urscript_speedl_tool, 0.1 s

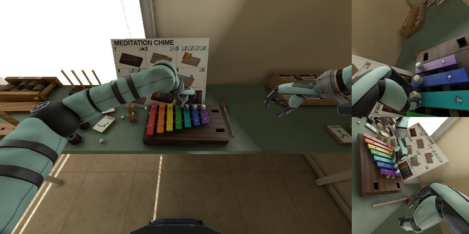R 302 280 262, 0 100 0, -57 0 82, 13, tips 13 21 105, 13 57 106, 5 37 62. L 48 372 374, 2 100 2, -77 3 -64, 5, tips 13 -26 104, 13 -48 106, 6 -38 53. Base. Head 0 34. Camera 1231, 0 77 64, 100 0 0

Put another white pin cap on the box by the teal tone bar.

speedl(in_tool([0.000, 0.000, 0.000, 0.00, 0.00, 0.00]), a=5) # right
rq_move(212) # right
set_thumb([0.000, 0.000, 0.000]) # right
set_index([0.000, 0.000, 0.000]) # right
set_middle([0.000, 0.000, 0.000]) # right
speedl(in_tool([0.000, 0.000, 0.004, 0.00, 0.00, 0.00]), a=5) # left
rq_move(255) # left
set_thumb([0.000, 0.000, 0.000]) # left
set_index([0.000, 0.000, 0.000]) # left
set_middle([0.000, 0.000, 0.000]) # left
set_base([0.000, 0.000, 0.00])
set_head([0.00, 0.00])
